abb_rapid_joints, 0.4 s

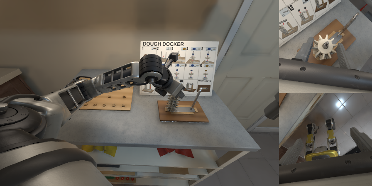R joints 107 35 -65 113 -61 115 -93, 319 -121 288, 0 0 -100, 0 -100 0, 110. L joints 53 43 -48 127 -137 84 44, 481 122 132, 66 -25 -71, -36 -93 0, 55. Torso joints 411. Base. Head 35 40. Camera 110 49 413, 63 44 -64, 57 -82 0
T_ROB_R: MoveAbsJ [107.4,35.0,-65.2,112.8,-61.0,114.6,-92.5], vmax, fine, tool0;
T_ROB_R: g_MoveTo 110.0;
T_ROB_L: MoveAbsJ [52.8,43.1,-48.4,127.0,-137.2,84.5,43.5], vmax, fine, tool0;
T_ROB_L: g_MoveTo 54.5;
Set_torso [410.5];
Set_base [0.0,0.0,0.0];
Set_head [35.1,39.9];

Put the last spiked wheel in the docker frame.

T_ROB_L: MoveAbsJ [52.7,43.2,-48.3,127.1,-137.2,84.4,43.5], vmax, fine, tool0;
T_ROB_L: g_MoveTo 68.5;
